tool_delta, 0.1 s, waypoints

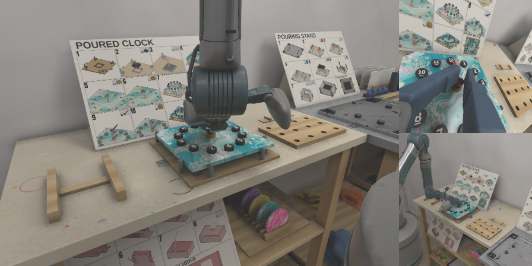R 29 210 577, 1 49 87, 99 -14 7, 13. Base. Camera 280, -1 39 92, 100 2 0

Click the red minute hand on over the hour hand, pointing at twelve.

R497499502501499500487 B500500500
